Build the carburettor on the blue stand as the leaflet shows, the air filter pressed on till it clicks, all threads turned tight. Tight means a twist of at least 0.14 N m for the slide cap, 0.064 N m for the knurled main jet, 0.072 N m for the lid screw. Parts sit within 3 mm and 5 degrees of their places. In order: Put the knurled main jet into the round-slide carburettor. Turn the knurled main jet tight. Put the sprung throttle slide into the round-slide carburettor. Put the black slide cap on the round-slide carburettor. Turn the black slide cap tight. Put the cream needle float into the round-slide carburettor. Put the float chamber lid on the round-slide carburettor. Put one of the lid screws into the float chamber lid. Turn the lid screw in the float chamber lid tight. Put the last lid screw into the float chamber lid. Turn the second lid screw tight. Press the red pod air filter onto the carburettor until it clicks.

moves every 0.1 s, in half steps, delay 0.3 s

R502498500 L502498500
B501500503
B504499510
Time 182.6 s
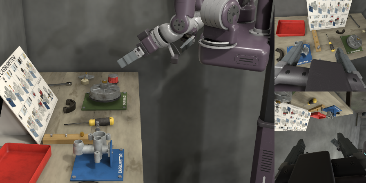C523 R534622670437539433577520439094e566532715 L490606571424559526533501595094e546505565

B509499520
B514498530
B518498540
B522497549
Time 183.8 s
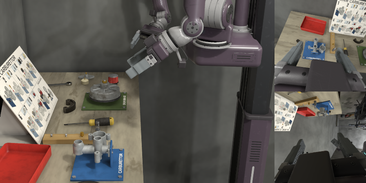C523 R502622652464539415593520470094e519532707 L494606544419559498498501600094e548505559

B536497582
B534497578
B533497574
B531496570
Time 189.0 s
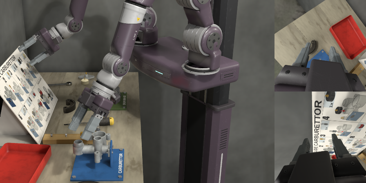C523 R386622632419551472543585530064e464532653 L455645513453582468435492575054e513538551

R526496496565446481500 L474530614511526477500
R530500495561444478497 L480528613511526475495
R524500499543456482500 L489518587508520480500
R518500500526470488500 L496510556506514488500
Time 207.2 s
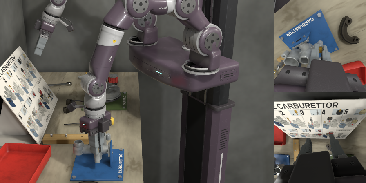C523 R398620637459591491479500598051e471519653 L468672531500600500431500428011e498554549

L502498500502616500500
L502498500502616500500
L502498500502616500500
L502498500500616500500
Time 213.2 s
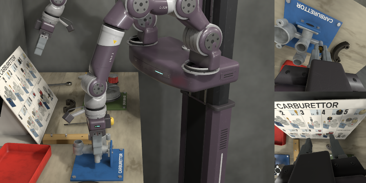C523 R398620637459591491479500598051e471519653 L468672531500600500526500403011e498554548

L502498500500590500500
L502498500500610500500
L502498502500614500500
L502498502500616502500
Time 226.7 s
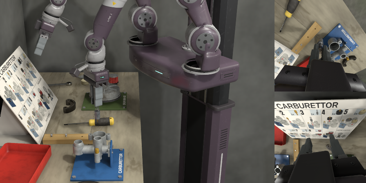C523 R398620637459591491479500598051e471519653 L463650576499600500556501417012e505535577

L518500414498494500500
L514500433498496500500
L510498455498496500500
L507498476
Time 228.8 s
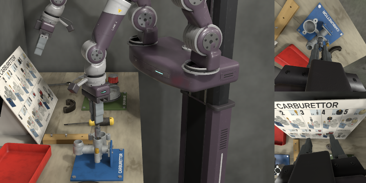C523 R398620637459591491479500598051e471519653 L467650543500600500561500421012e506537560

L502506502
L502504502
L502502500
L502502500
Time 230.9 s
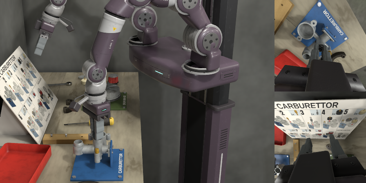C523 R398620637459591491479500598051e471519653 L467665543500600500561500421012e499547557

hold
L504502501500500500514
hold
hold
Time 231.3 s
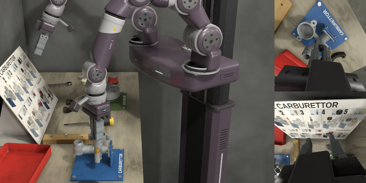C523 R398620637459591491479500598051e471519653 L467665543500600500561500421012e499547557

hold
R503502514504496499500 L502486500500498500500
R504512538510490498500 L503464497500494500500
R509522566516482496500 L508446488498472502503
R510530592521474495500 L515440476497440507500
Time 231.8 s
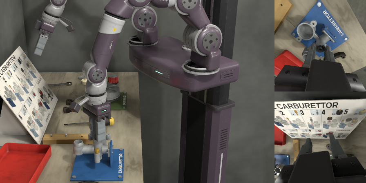C523 R398620637459591491479500598051e471519653 L467666543500600500561500421026e499548557

R512536606525470492500 L521442467498416509500
R512538610524470490500 L522446462498406511500
R512538608522470489503 L522450460501406512505
R511540612522468487500 L523450458501404512500
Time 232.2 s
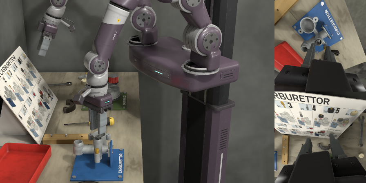C523 R399623647461592495469493595051e469520656 L468658541499600499572501430029e505540557

R511540612519466485500 L525450457501404512500
R511540612517466486500 L526450459501404514500
R508542607515464484500 L524450460504404516505
R500548600514460482500 L523450458504404518500
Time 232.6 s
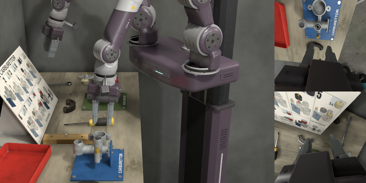C523 R401633672470595503445481581054e463524665 L473645532490599495600510499034e514532556

R487556589511454483500 L525450455504406520500
R473566572506450482500 L525452455506408519500
R458572548504448483503 L525452455507406521505
R445572519502452483500 L525452455507406523500
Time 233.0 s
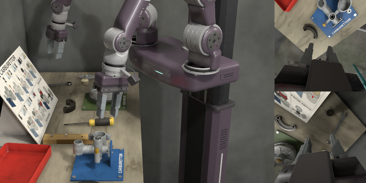C523 R402642694480598506423481561054e455532677 L478635523484598489574520564039e524526557

R436570498499456486500 L526454453508406525500
R435566486497460488500 L528456453510408524500
R436562481498466492500 L528456453510410526505
R439556477499474496500 L530456450511408530500
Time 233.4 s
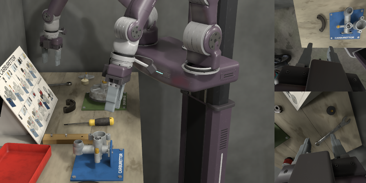C523 R396655705491600503406490533057e442549685 L482626515479596482522523595044e532521559

R448546477500482498500 L529462455509418529500
R458536479500488500500 L524468462507434523500
R472524484500494502500 L517480476505456515500
L510490488502480508500
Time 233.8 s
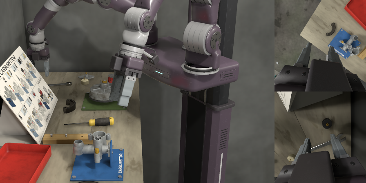C523 R380670702500600500400500505057e432570684 L488615504475593472447511584049e538518561

R497500497
hold
hold
hold
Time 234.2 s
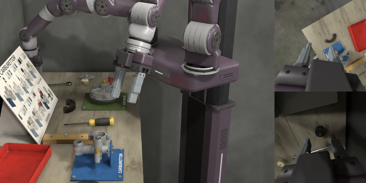C523 R374676699501600500400501499057e429580682 L491611499474591467421500562049e541517562

R502496500
R504494499
hold
hold
hold
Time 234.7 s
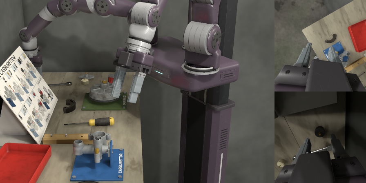C523 R374676699500600500400500500057e429580682 L491611499474591467421500562049e541517562

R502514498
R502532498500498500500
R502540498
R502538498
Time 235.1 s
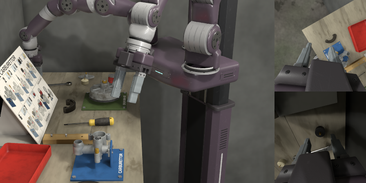C523 R374676699500600500400500500057e429579682 L491611499474591467421500562049e541517562

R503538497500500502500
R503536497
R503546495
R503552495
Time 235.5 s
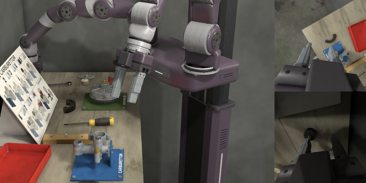C523 R374683699501600500400501499058e428587682 L491611499474591467421500562049e541517562

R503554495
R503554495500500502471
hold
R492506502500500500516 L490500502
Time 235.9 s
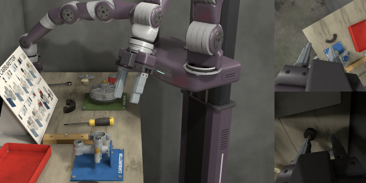C523 R374684699501600500400501499057e428590682 L493611498473591467421500562049e541517562

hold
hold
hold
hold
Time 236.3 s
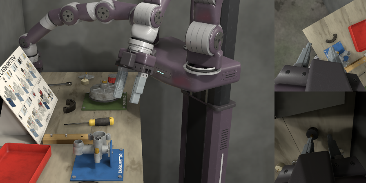C523 R375684698506600499400506498052e428592682 L492611498474591467421500562049e541518562

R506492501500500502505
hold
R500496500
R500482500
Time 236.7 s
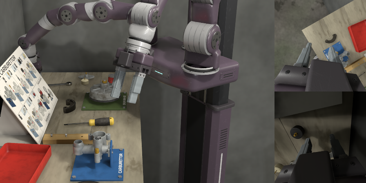C523 R374684698504600499400504498058e428591682 L491611499474591467421500562049e541517562

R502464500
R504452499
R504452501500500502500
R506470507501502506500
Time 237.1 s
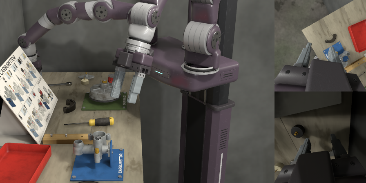C523 R374682699504600499400504498058e428589682 L491611499474591467421500562049e541517562

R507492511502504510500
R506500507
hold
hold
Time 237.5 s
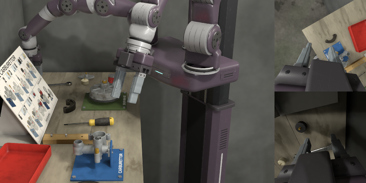C523 R374675700501600500400501499058e429580682 L491611499474591467421500562049e541517562

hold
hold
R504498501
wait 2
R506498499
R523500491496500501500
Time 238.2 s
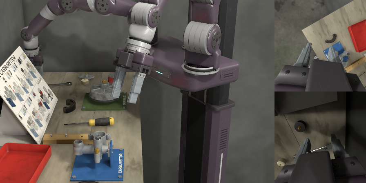C523 R375675700499600500400499500058e429578683 L491611499474591467421500562049e541517562

R542502485490498500500
R559502479487498499500
R564504475485498499500
R554502478487498499500
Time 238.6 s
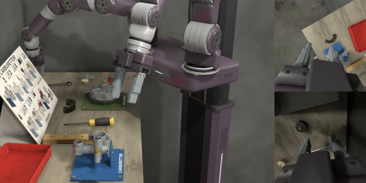C523 R376676700499600499400499500058e430577683 L491611499474591467421500562049e541517562

R539502483489498498500
R523500491
hold
hold
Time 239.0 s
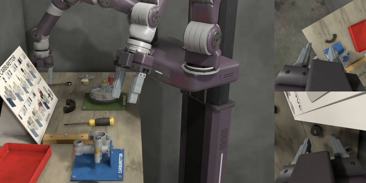C523 R388677695499600490400499499058e433569685 L491611499474591467421500562049e541517562

hold
R501518494500498500500
R500538490
R502548489
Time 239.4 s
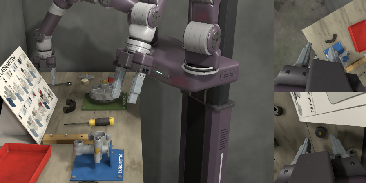C523 R390677694500599488400500498058e434568685 L491611499474591467421500562049e541517562

R502544491
R503536493
R503524497
R502512498
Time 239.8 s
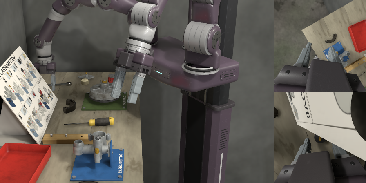C523 R390684692501599488400500497058e432574685 L491611499474591467421500562049e541517562

hold
R502498500
R502496500500500500470
hold
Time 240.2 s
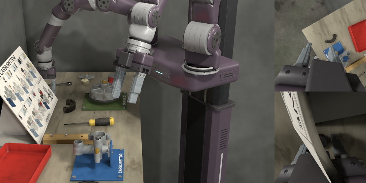C523 R390690692501599488400500497058e431579684 L491611499474591467421500562049e541517562

R502498500
hold
hold
hold
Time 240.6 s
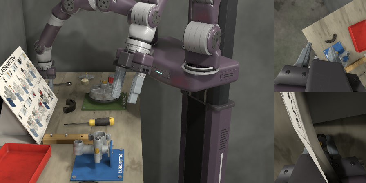C523 R390690692501599488400500497035e431579684 L491611499474591467421500562049e541517562

R510474506500500500490
R522450514
R548434514500498502500
R577432507500494500500
R588430490500492498500
R581432468500490498500
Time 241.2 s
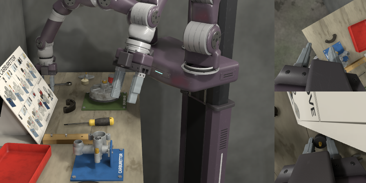C523 R392684693500599488400500497035e432574685 L491611499474591467421500562049e541517562

R555442436500486498500
R526454408500480498500
R505464392500478498500
R493472389500478498500
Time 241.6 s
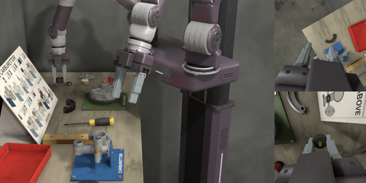C523 R409670689500599488400499491035e441555684 L491611499474591467421500562049e541517562

R489476388500478500500
R493476387498478500500
R499478385498480500500
R503478387498480500500
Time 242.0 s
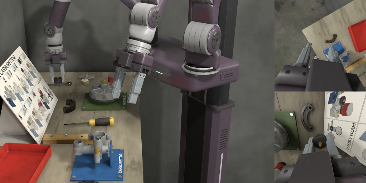C523 R409664667503599489403500476035e442547671 L491611498474591467421500562049e541517562

R511480385498478500500
R518482387498476500500
R526484390498476498500
R532484388498476498500
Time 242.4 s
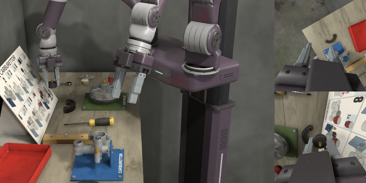C523 R408659644504599490408500461035e443544655 L491611498474591467421500562049e541517562

R535484390498476500500
R537486391498476500500
R542488394498476500500 L502498502
R546488395498476498500
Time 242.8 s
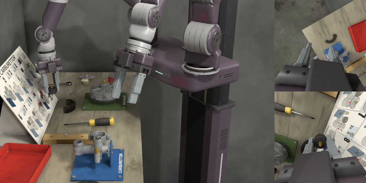C523 R414657620506599491416501446035e447543641 L491611498474591467421500562049e541517562

R551490396498478498500
R557492397498478498500
R564496400498476500500
R567498407498476500500
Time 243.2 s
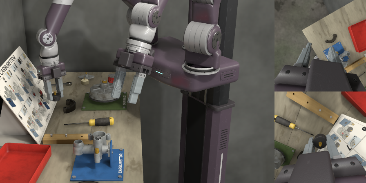C523 R422654598508599492426501432035e453542628 L491611498474591467421500562049e541517562

R572498408498476500500
R574500412498478498500
R575502415498480498500
R574504420498480498500
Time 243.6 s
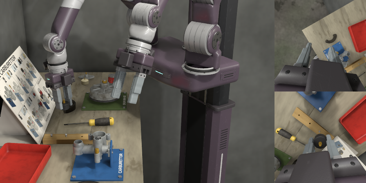C523 R435654578509599494439500421035e460544616 L491611498474591467421500562049e541517562

R575506422498482498500
R576508426498484498500
R574510430498486498500
R570512439498488498500
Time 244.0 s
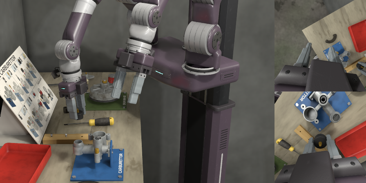C523 R450655560510599495451500413035e469547605 L491611498474591467421500562049e541517562

R559512452498492500500
R542510468498494500500
R523506485
R507500496
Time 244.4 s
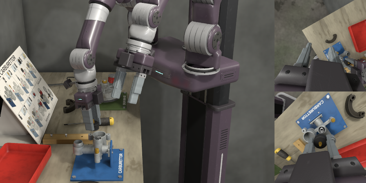C523 R465657546511599495460500409035e477553597 L492611498474591467421500562049e541517562

R502498502
hold
hold
hold
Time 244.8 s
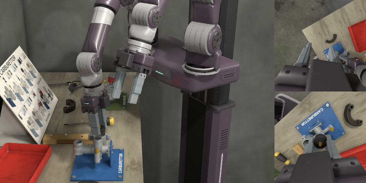C523 R469658542511599495461499408035e481555594 L491611498474591467421500562049e541517562

R498500502
R497500505
hold
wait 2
R497500505
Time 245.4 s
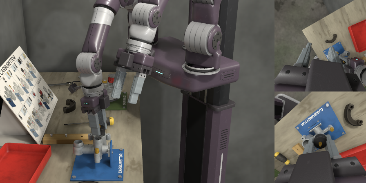C523 R469659542511599495461500408035e480555594 L491611498474591467421500562049e541517562

R494504508
R494506508
R495508505
R497508503
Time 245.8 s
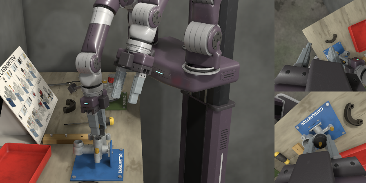C523 R468659543511599495461499408035e480555594 L492611498474591467421500562049e541517562

R498508502500500500500
R501508504
R501510504
R500510502
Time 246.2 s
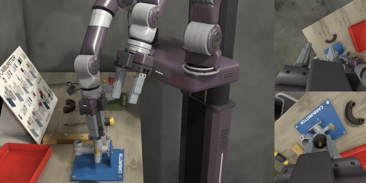C523 R467661543511599495461500408035e479557594 L491611498474591467421500562049e541517562

R500508502
R500506502
R500506502
R500504502
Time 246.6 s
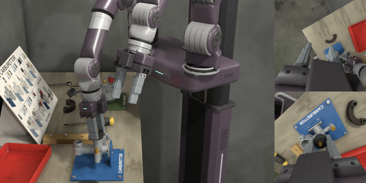C523 R467663543511599495461500408035e479558593 L491611498474591467421500562049e541517562

R500502502
R501502504
R501504504
hold
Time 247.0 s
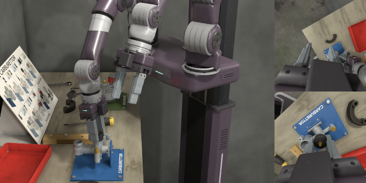C523 R467665543511599495461500408035e479559593 L491611498474591467421500562049e541517562

hold
R500502502500530500500
R500502502500560500500
R500502502500574500500
R501502504500576500500
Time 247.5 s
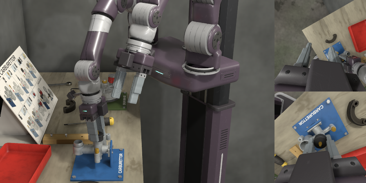C523 R467665543511599495461500408035e479560593 L492611498474591467421500562049e541517562

R501502504500576500500
R501502504500576500500
R501502504500576500500
R501502504500574500500
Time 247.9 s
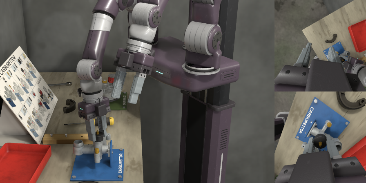C523 R467665543508599490423500436035e479558593 L491611498474591467421500562049e541517562

R501502504500574500500
R501502504500574500500
R501502504500576500500
R501502504500576500500
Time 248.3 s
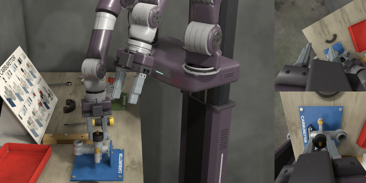C523 R467665543502599487401500486035e481556594 L491611498474591467421500562049e541517562

R501502504500576500500
R502502502500576500500
R502502502500576500500
R502502502500576500500
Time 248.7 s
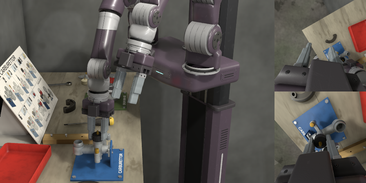C523 R467665543495599488408500539035e483555593 L491611498474591467421500562049e541517562

R500502502500574500500
R500502502500574500500
R500502502500576500500
R500502502500576500500e503508487 Le500502500
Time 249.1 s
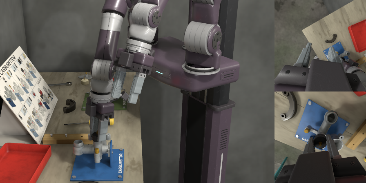C523 R467665543490599492442501581035e486556592 L491611498474591467421500562049e541517562

R500502502498576500500
R502502502498570500500
R502498502500546500500
R502494502
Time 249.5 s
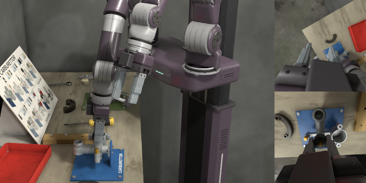C523 R467665543487599498492501600035e487558591 L491611498474591467421500562049e541518562

hold
hold
R502492502498500500511
hold
